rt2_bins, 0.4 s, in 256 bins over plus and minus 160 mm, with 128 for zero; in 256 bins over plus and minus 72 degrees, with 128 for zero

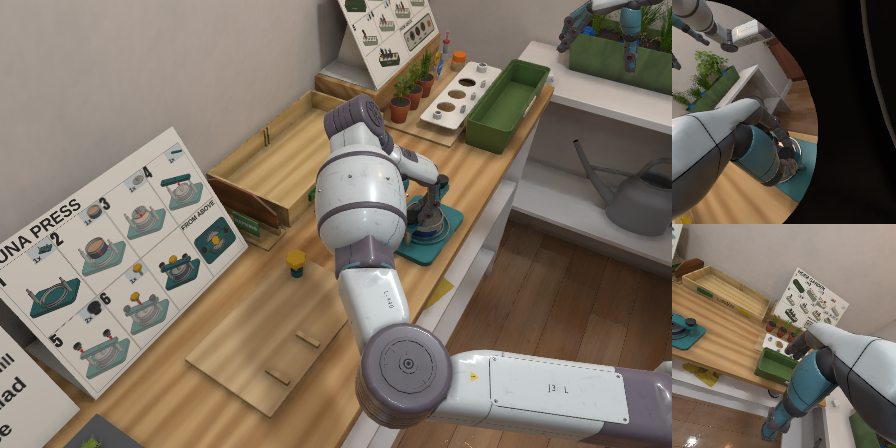R 588 -338 1226, 0 0 -100, 100 0 0, 119, tips 21 -14 152, 30 130 154, 6 130 155. L 718 123 1011, 0 -2 -100, 58 81 -2, 17, tips 27 -39 152, 35 -79 155, 8 -75 153. Camera 316 822 1756, 47 -54 -70, -76 -65 0

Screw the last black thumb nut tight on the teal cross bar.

0 128 128 128 128 128 128 0 128 128 128 128 128 128 128 128 128 128 128 128 128 128 138 246 138 144 134 131 117 132 128 123 129
